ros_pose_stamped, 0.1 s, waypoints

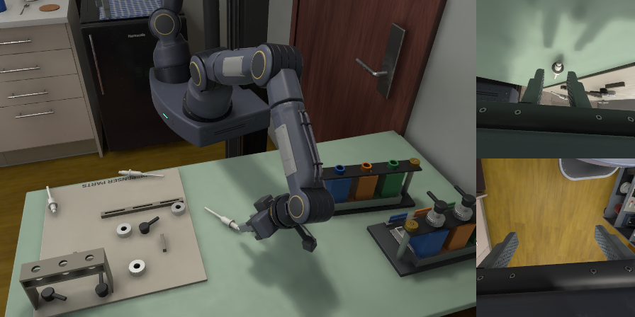R 251 -278 305, 0 0 -100, 0 100 0, 110. L 169 620 52, 23 -65 -72, 94 35 -1, 32. Base. Camera 510 1196 775, -37 -69 -62, -88 47 1
right_pose: {position: {x: 0.2508, y: -0.2782, z: 0.3052}, orientation: {x: 0.000, y: -1.000, z: 0.000, w: 0.000}}
right_gripper: {position: 0.1100}
left_pose: {position: {x: 0.1688, y: 0.6202, z: 0.0522}, orientation: {x: 0.529, y: 0.763, z: -0.218, w: 0.301}}
left_gripper: {position: 0.0320}
base: {forward: 0.0000, left: 0.0000, turn_left: 0.000}

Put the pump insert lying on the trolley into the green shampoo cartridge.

right_pose: {position: {x: 0.2513, y: -0.2794, z: 0.3048}, orientation: {x: 0.000, y: -1.000, z: 0.000, w: 0.000}}
left_pose: {position: {x: 0.1753, y: 0.6207, z: 0.0448}, orientation: {x: 0.531, y: 0.757, z: -0.219, w: 0.310}}
base: {forward: 0.0001, left: -0.0002, turn_left: -0.001}
